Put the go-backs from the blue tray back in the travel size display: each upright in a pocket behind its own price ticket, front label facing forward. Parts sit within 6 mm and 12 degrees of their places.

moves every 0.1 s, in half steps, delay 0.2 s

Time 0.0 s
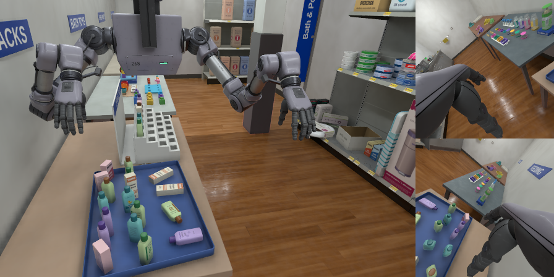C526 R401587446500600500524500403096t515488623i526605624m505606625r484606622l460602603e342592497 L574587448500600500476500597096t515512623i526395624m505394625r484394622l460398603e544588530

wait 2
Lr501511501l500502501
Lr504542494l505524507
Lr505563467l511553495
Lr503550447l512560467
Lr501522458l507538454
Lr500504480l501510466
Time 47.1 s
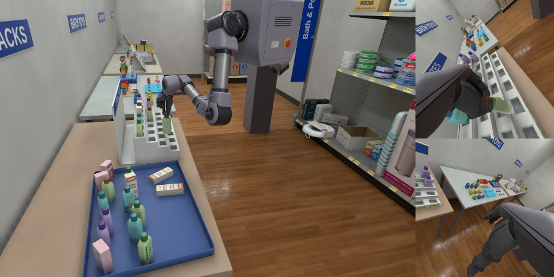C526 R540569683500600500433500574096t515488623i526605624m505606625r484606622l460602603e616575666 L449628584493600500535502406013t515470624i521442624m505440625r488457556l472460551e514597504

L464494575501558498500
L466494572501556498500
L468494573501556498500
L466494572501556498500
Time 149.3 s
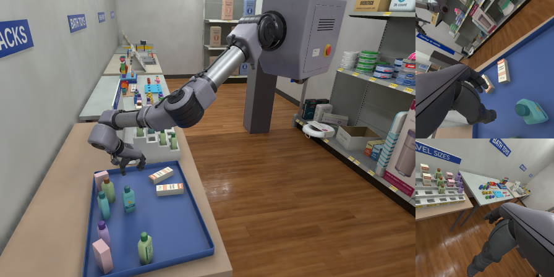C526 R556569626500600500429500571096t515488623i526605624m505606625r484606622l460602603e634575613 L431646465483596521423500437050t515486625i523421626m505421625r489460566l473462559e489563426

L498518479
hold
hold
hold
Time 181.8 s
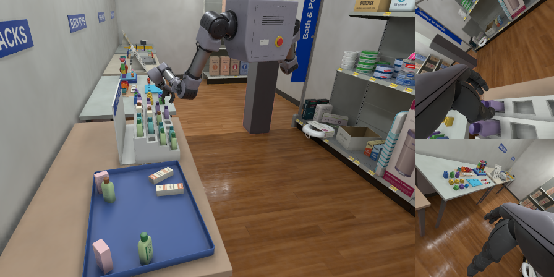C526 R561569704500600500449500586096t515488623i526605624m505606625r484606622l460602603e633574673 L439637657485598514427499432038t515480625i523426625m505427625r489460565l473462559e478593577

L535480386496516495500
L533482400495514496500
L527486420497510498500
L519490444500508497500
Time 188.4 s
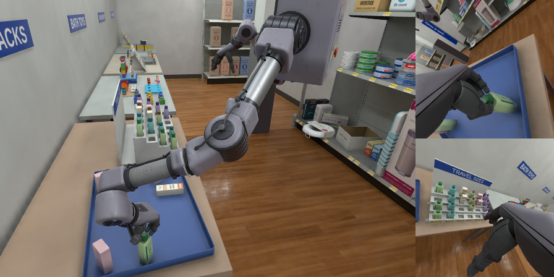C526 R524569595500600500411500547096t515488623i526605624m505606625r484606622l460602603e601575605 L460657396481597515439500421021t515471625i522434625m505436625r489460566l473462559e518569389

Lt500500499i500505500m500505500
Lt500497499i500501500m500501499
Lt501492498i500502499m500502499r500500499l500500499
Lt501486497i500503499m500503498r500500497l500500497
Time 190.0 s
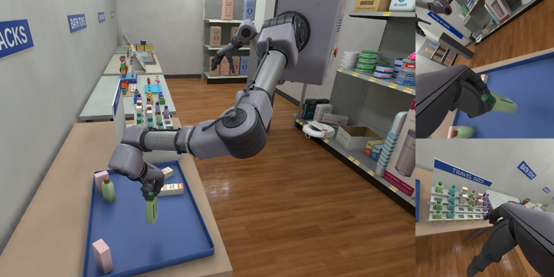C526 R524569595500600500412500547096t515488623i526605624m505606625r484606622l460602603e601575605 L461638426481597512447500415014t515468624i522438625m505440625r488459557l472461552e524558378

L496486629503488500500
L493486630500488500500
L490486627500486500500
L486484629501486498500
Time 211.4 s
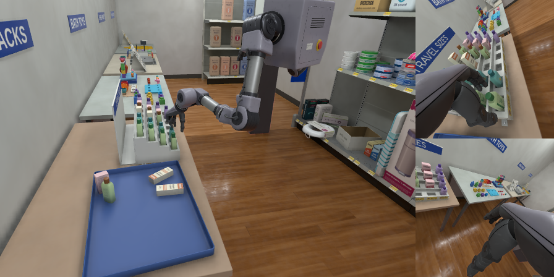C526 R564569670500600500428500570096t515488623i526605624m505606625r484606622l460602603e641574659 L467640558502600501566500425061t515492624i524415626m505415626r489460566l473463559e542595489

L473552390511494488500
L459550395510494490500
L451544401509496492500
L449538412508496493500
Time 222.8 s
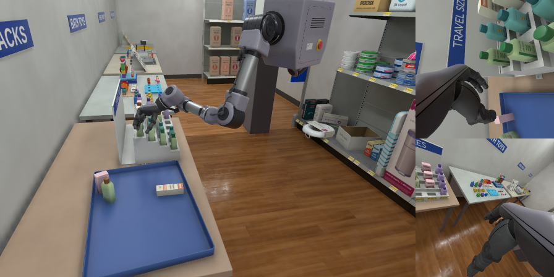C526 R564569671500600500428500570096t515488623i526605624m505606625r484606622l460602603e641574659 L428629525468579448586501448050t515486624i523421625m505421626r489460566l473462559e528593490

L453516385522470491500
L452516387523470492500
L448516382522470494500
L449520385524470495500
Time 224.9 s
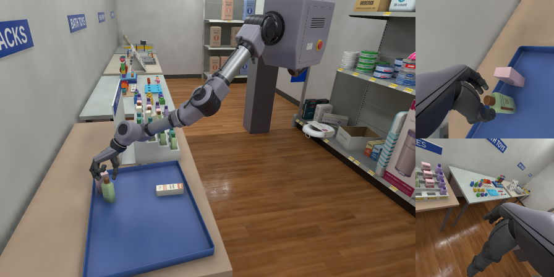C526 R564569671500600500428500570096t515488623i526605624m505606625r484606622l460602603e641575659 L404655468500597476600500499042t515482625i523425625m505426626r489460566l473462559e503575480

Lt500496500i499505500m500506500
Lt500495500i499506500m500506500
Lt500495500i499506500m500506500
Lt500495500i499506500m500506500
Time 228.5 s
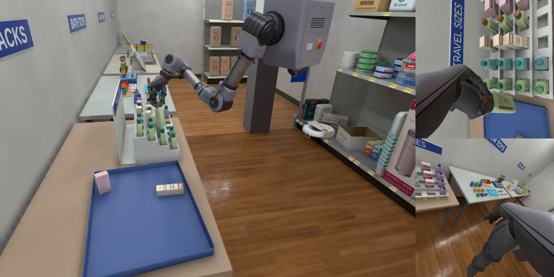C526 R564569671500600500428500570096t515488623i526605624m505606625r484606622l460602603e641575659 L443607563505584447586469460014t515470625i521441625m505441626r488458556l472460551e520592538

L495492624525526504500
L495494624525528506500
L496498619527526508500
L500506617527524508500
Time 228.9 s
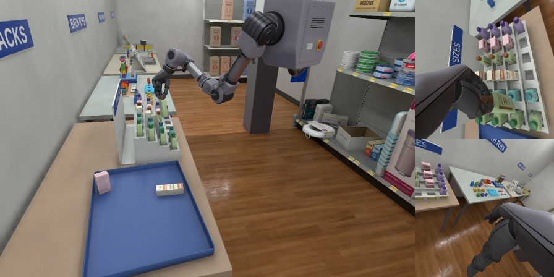C526 R564569671500600500428500570096t515488623i526605624m505606625r484606622l460602603e641575659 L443605591496592460576477440014t515470625i521441625m505441626r488458556l472460551e522587554

L504524612526522509500
L507548605526518509500
L507578578521514506500
L505604551515510504500
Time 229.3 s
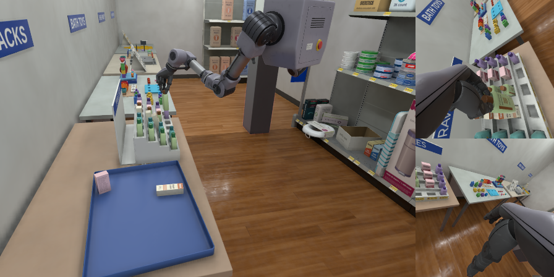C526 R564569671500600500428500570096t515488623i526605624m505606625r484606622l460602603e641575659 L443607618485597479564493423014t515470625i521441625m505441626r488458556l472460551e525583564

L504612521
L505602504504500501500
L504584495
L503564492
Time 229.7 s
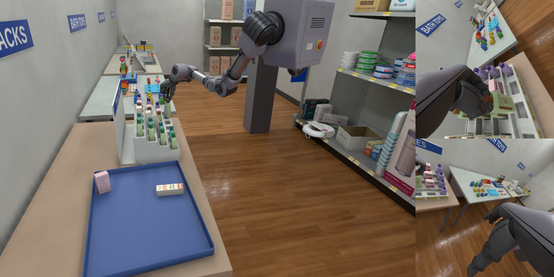C526 R564569671500600500428500570096t515488623i526605624m505606625r484606622l460602603e641575659 L444629632481598490558503418014t515470625i521441625m505441626r488458556l472460551e527583564

L501534496502500501500
L500512497
hold
hold
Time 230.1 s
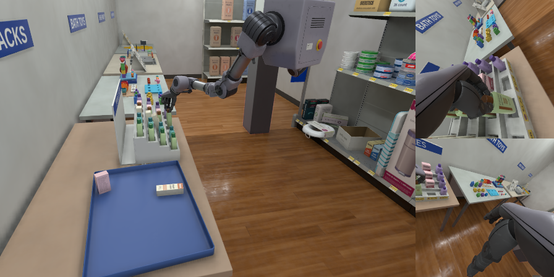C526 R564569671500600500428500570096t515488623i526605624m505606625r484606622l460602603e641575659 L445640631481598492558504419014t515470625i521441625m505441626r488458556l472460551e527584562

L499502502493508502500
L499506502488516503500
L499512502490512503500
L500524500
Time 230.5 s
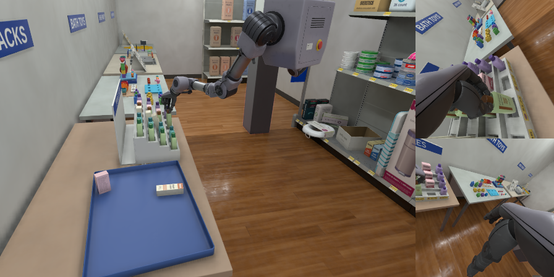C526 R564569670500600500428500570096t515488623i526605624m505606625r484606622l460602603e641575659 L445641631480598490556503417014t515470625i521441625m505441626r488458556l472460551e527584563

L500534500
L500536500
L500524500
hold
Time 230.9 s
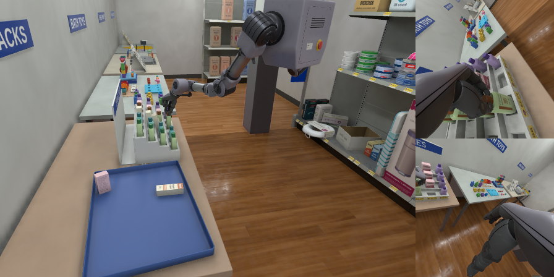C526 R564569671500600500428500570096t515488623i526605624m505606625r484606622l460602603e641575659 L444647631478597487552500414014t515470625i521441625m505441626r488458556l472460551e524582564

L500500500
hold
hold
hold
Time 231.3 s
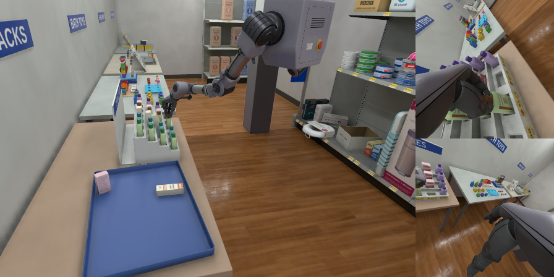C526 R564569671500600500428500570096t515488623i526605624m505606625r484606622l460602603e641575659 L444649631478597487552500414014t515470625i521441625m505441626r488458556l472460551e524582564

L500502500t501493498i500503499m500504498
L500506500t500501500i500501500m500501500
L500506500i500499500m500499500
L500504500
Lt500500499i500498500m500499500
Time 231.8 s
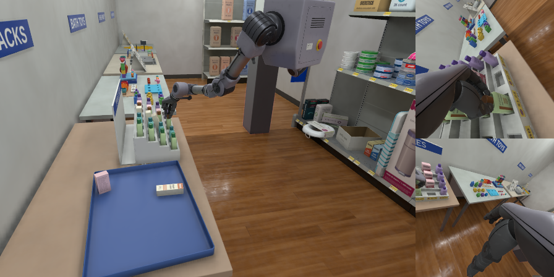C526 R564569671500600500428500570096t515488623i526605624m505606625r484606622l460602603e641575659 L445650631478597487552500414016t515472625i522441626m505441626r488458556l472460551e524582564

L500498500t500501500m500499500
L500484500t500505500i500495500m500494500
L498466499t500507500i501491500m500490499r500501505l500501504
L492448484499506502500t500509500i501489500m500488499l501502505
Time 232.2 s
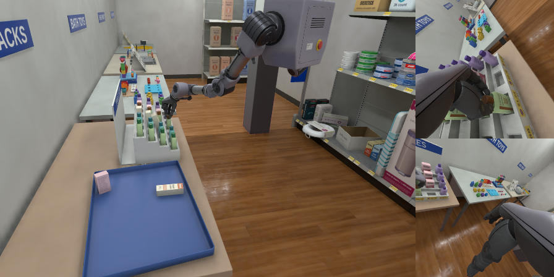C526 R564569671500600500428500570096t515488623i526605624m505606625r484606622l460602603e641575659 L444650631478597487552500414019t515473624i522439626m505439626r488458556l472460551e524582564

L482438467498512503500t500509500i501488500m500489500r500501505l501502506
L468440439495518504500t500510500i501489500m500489500r500501505l500501504
L458446419494526505500t500510500i501489500m500489500r500501505l500500503
L454456411494530508500
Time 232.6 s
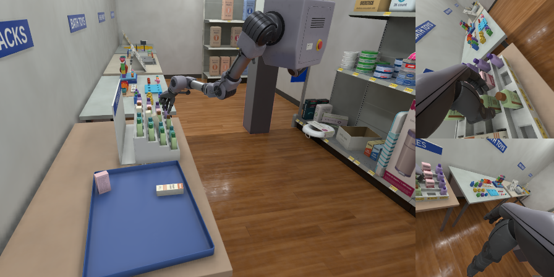C526 R564569671500600500428500570096t515488623i526605624m505606625r484606622l460602603e641575659 L442638626476596488546500411043t515483625i523425626m505425626r489459561l473462557e525585561

L457470418494528508500t500502500l500500501
L468500439495520506500
L480524463498512503500
L493522482
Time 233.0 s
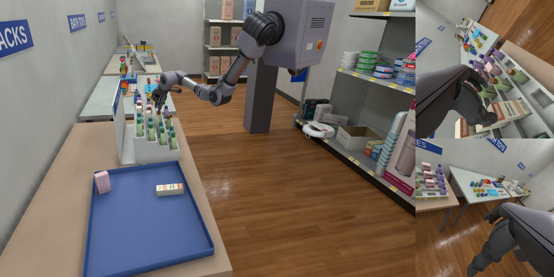C526 R563569670500600500428500570096t515488623i526605624m505606625r484606622l460602603e641574659 L431630607467594489526498403059t515491625i524416626m505416626r489460566l473462559e518589544

L496508495
hold
L500500500
L500500500
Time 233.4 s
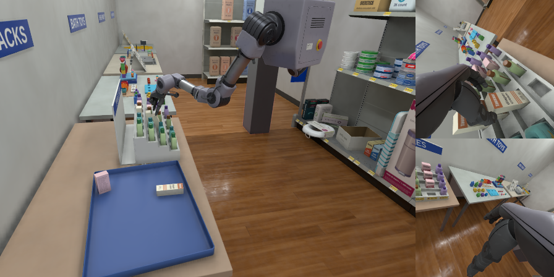C526 R564569671500600500428500570096t515488623i526605624m505606625r484606622l460602603e641575659 L430633605467594490524498403059t515490625i524416626m505416626r489460566l473462559e517590542

L497506498504500495500
L492510497509500492500
L494516498508500493500
L500522500
L503524500
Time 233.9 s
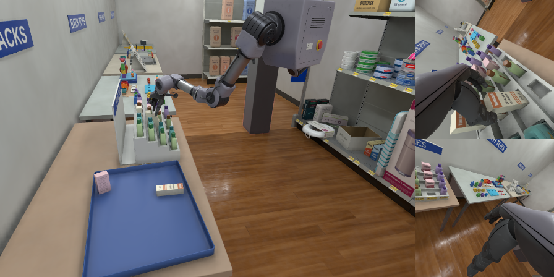C526 R564569671500600500428500570096t515488623i526605624m505606625r484606622l460602603e641575659 L430635604470595493524500403059t515490625i524416626m505416626r489460566l473462559e515589541

L500522500
L500514500
hold
hold
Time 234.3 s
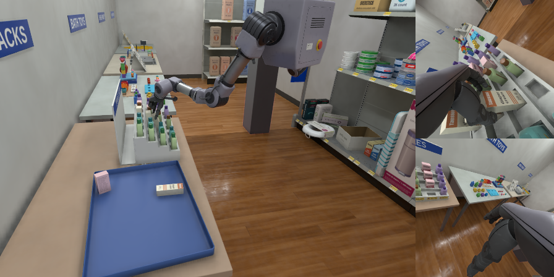C526 R564569671500600500428500570096t515488623i526605624m505606625r484606622l460602603e641575659 L430640604471595494524501403059t515490625i524416626m505416626r489460566l473462559e515589541

L498502499t500498500i500501500m500502500
L498502499498500499500t500495500i500505500m500505500
Lt500495500m500505500
L499498502t500496500i500505500m500505500
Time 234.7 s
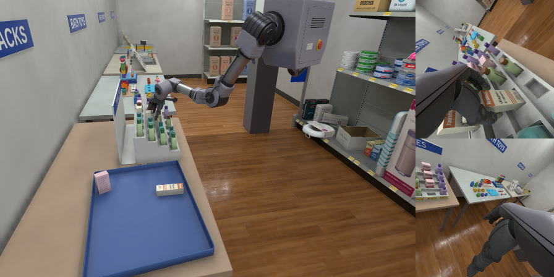C526 R564569671500600500428500570096t515488623i526605624m505606625r484606622l460602603e641575659 L430640604471595494524501403057t515489625i524417626m505417626r489460566l473462559e515589541

Lt500496500i500505500m500505500
Lt500496500i499506500m500506500
Lt500496500i499506500m500505500
Lt500496500i499506500m500506500
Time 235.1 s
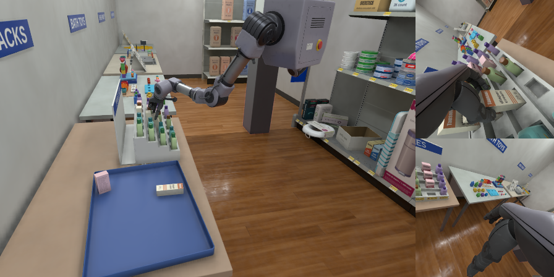C526 R564569671500600500428500570096t515488623i526605624m505606625r484606622l460602603e641575659 L429640604471596493524500403045t515484625i523424626m505424626r489460566l473462559e515589541

Lt500496500i499506500m500506500
Lt500499500i500502500m500501500
Lt500494499i500502499m500501499
Lt501489498i500504499m500503498r500500497l500500498
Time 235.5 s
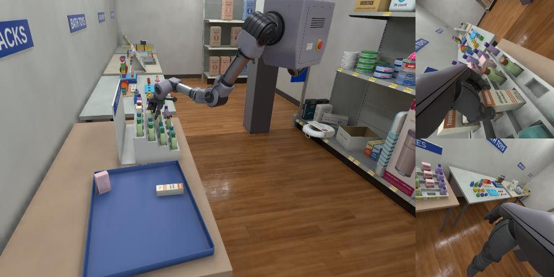C526 R564569671500600500428500570096t515488623i526605624m505606625r484606622l460602603e641575659 L429640604471596493524500403038t515483625i523430626m505429626r489460566l473462559e515589541

L507498500498500506500t501486497i500506498m500505498
L515492504496500515500t501488498r500500497l500500497
L522488507494500521500t501488498i499508498m500507498r500500497
L527486508494500525500l500500498
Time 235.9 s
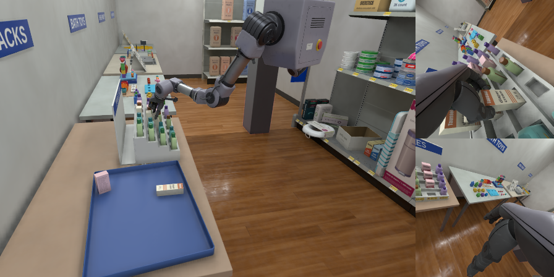C526 R564569671500600500428500570096t515488623i526605624m505606625r484606622l460602603e641575659 L430640604468594492524500403036t515480624i523429625m505429625r489460563l473462557e516589541

L528484509492500527500r500500497l500500498
L527484508494500525500
L518486506496500519500r500499497l500499498
L510490503496500512500
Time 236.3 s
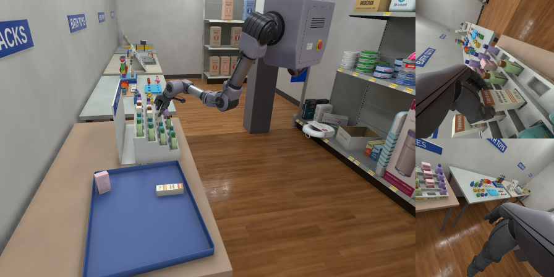C526 R564569671500600500428500570096t515488623i526605624m505606625r484606622l460602603e641575659 L435636606451586488524500403036t515481624i523430625m505429625r489460560l473462555e527594542

L504494501r500499498l500499498
hold
Lr500499499l500499498
hold
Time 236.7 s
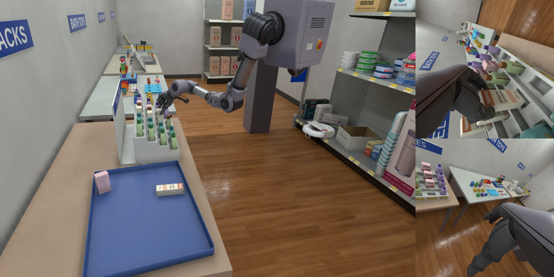C526 R564569671500600500428500570096t515488623i526605624m505606625r484606622l460602603e641575659 L437634606444582486524500403036t515481624i523430625m505429625r488459557l473461553e533595543

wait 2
L500502500500500503500
L498506499501502506500
L500518497
L498526499
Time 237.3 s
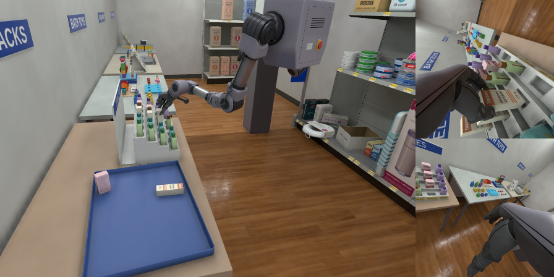C526 R564569671500600500428500570096t515488623i526605624m505606625r484606622l460602603e641575659 L437634606443581487523501403036t515481624i523430625m505429625r488458556l472460551e534595543

L500534500
L500538500
L500524500
L500506500
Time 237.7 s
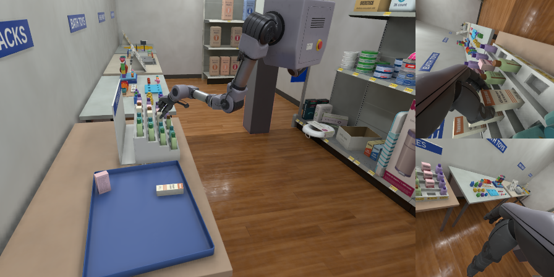C526 R564569671500600500428500570096t515488623i526605624m505606625r484606622l460602603e641575659 L437641606443581487523501403036t515481624i523430625m505429625r488458556l472460551e533595542

hold
hold
L500504500t500491498i500505499m500504499r500499499
L500506500t500497500i500502500m500501500r500499500
L500506500t500501500i500499500m500499500r500501500
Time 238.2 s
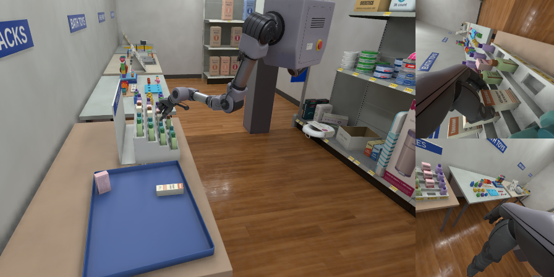C526 R564569671500600500428500570096t515488623i526605624m505606625r484606622l460602603e641575659 L437643606443581487523501403036t515481624i523430625m505429625r488458556l472460551e533595542

Lr500501501
L500502500i500499500m500499500
L500498500t500501500i500499500m500499500
L500484500t500503500i500497500m500497500
L501466498t500506500i501493500m500493500r500501502l500501502
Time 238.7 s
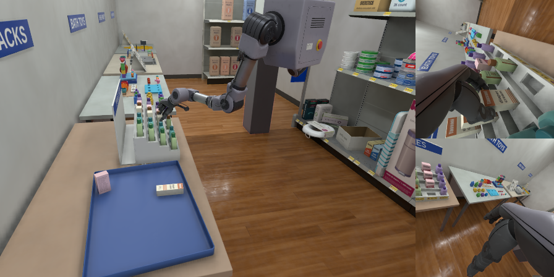C526 R564569671500600500428500570096t515488623i526605624m505606625r484606622l460602603e641575659 L437644606443581487523501403040t515483624i523428625m505428625r488458557l472460551e533595542

L507448490500492497500t500508500i501490500m500490500r500501505l500501504
L517440478502482494500t500505500i501492500m500492500r500502506l500502506
L529460457504468491500r500501506l500501505
L541490438504456488500l500501504
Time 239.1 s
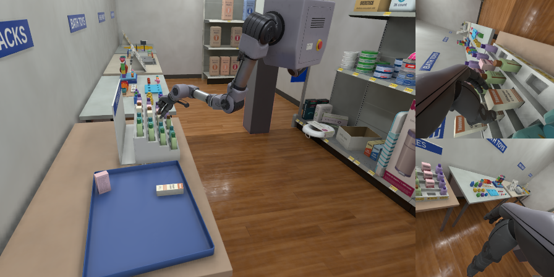C526 R564569671500600500428500570096t515488623i526605624m505606625r484606622l460602603e641575659 L438637605443581486525501403052t515488625i523421625m505421625r488459559l473461553e534596542

L547510430505450486500i500499500r500500503
L548518429507446488500
L547522427508446489500l500500501
L548522426511446488500
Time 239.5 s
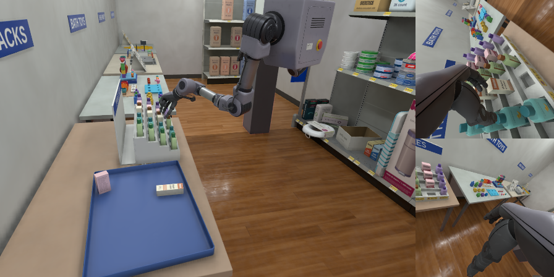C526 R564569671500600500428500570096t515488623i526605624m505606625r484606622l460602603e641575659 L446633592457586474553501415059t515491624i524417625m505417625r489460565l473463559e543598538

L549522424510446490500
L548522426512446491500
L549522424513446492500
L546520425512448494500
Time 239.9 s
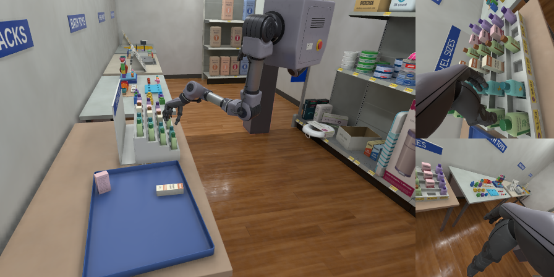C526 R564569671500600500428500570096t515488623i526605624m505606625r484606622l460602603e641575659 L458637576477592468582501443059t515491624i524416625m505417625r489460566l473463560e553600531

L546520425514446495500
L546520425514446498500
L546522422514446498500
L545522423513446500500
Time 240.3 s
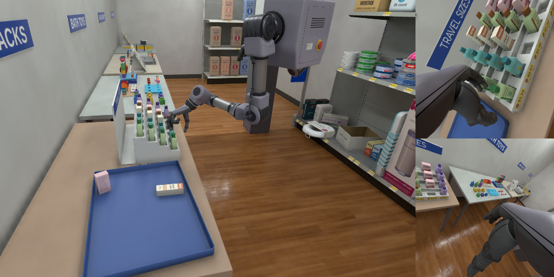C526 R564569671500600500428500570096t515488623i526605624m505606625r484606622l460602603e641575659 L469642559494596472598501481059t515491624i524416625m505417625r489460566l473463560e562600521

L541520425513448502500
L539520424515448504500
L536520425514448505500
L532518427514446505500
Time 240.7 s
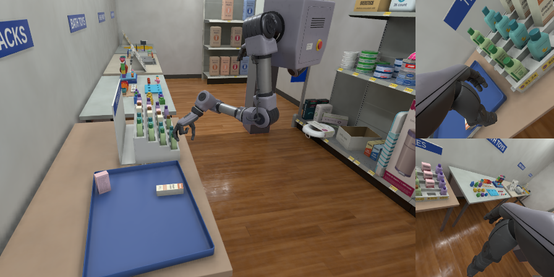C526 R564569671500600500428500570096t515488623i526605624m505606625r484606622l460602603e641575659 L480647541503599484596501527059t515491624i524416625m505417625r489460566l473463560e570598506

L529520427512446507500
L526518425511446508500
L520518430510448510500
L514518431509448512500
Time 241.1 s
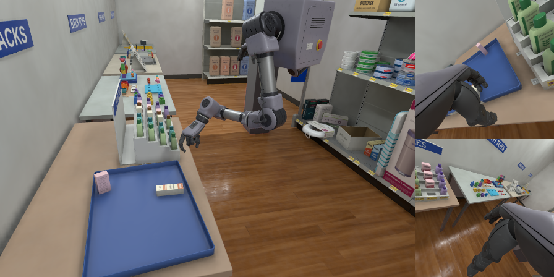C526 R564569671500600500428500570096t515488623i526605624m505606625r484606622l460602603e641574659 L486651526503600495581501559059t515491624i524416625m505417625r489460566l473463560e572596496

L507516430509446512500
L499514434508446513500
L485514436505446514500
L474516438505448514500
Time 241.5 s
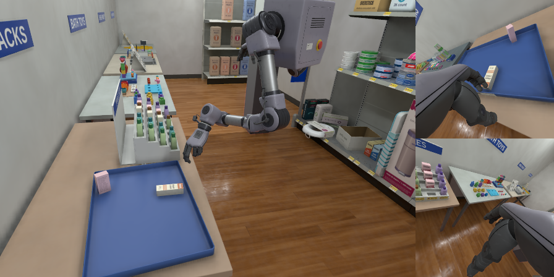C526 R564569671500600500428500570096t515488623i526605624m505606625r484606622l460602603e641575659 L490655511495600503551500586059t515491624i524416625m505417625r489460566l473463560e570592485

L464518438504448515500
L463524440501448516500
L465538446499452512500
L471550456499460512500
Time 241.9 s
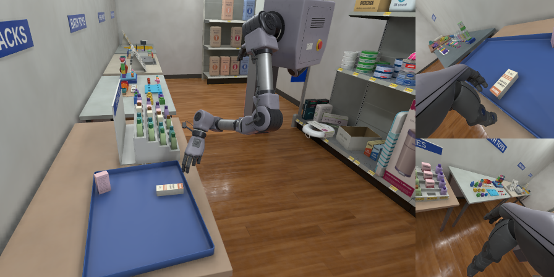C526 R564569670500600500428500570096t515488623i526605624m505606625r484606622l460602603e641575659 L484659497483598502512500599059t515491624i524416625m505417625r489460566l473463560e560590476

L480552473498474509500
L492550487499486502500
L496532495500494500500
hold
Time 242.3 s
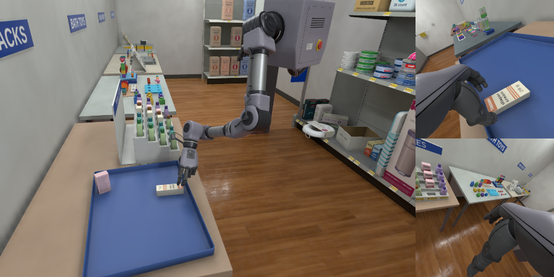C526 R564569670500600500428500570096t515488623i526605624m505606625r484606622l460602603e641575659 L477668487474597495482500598059t515491624i524416625m505417625r489460566l473463560e550591478

hold
hold
L499514502t500498500i500502500m500502500
L499528502t500495500i500505500m500505500
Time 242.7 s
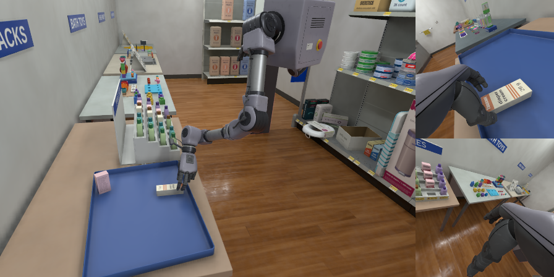C526 R564569671500600500428500570096t515488623i526605624m505606625r484606622l460602603e641575659 L477673486475597495480500598059t515491624i524416625m505417625r489460566l473463560e549592480

L499530502m500505500
L500522500t500496500i500505500m500505500
L501512498t500496500i500505500m500505500
L500504500t500496500i500505500m500505500
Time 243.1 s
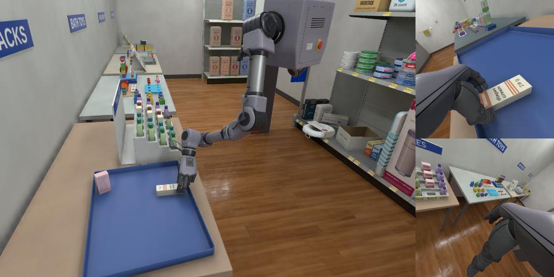C526 R564569671500600500428500570096t515488623i526605624m505606625r484606622l460602603e641575659 L476677486475597495480500598051t515487625i523420625m505421625r489460566l473463560e549594483

Lt500496500i500505500m500505500
Lt500496500i500505500m500505500
Lt500496500i500505500m500505500
Lt500500499i500502500m500501500
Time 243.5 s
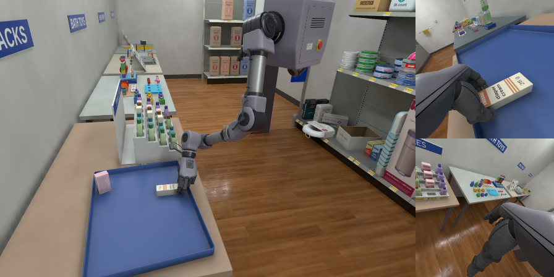C526 R564569671500600500428500570096t515488623i526605624m505606625r484606622l460602603e641575659 L477679486475597495480500598041t515482625i523426625m505427625r489460566l473463560e548594484

Lt500495499m500502499
L502496501t501490498i500503499m500503498r500500497l500500498
L504474501t501487498i500505499m500505498
L510448503r500500497l500500497
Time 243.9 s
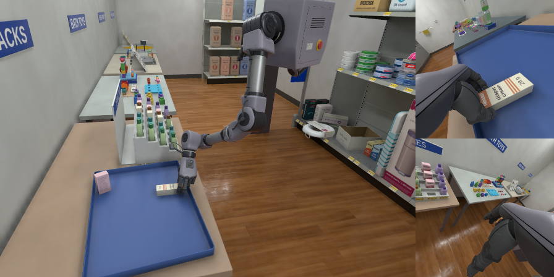C526 R564569671500600500428500570096t515488623i526605624m505606625r484606622l460602603e641575659 L477679486475597495480500598039t515482624i523429626m505429626r489460566l473463560e549594484

L526426505i500506499m500506499r500500497
L544414511r500500497l500500498
L553406512r500500497l500500498
L555404513
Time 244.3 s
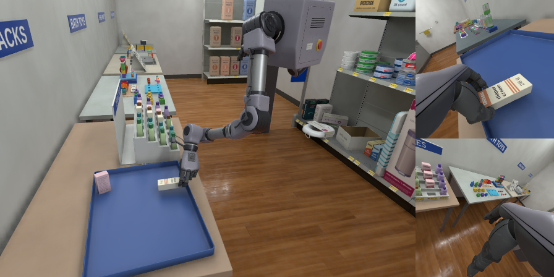C526 R564569671500600500428500570096t515488623i526605624m505606625r484606622l460602603e641575659 L480668487474597495480500598036t515480624i523429625m505429625r489460562l473463557e552591478

L547414510r500499497l500500498
L536436509
L521464506r500499498l500499498
hold
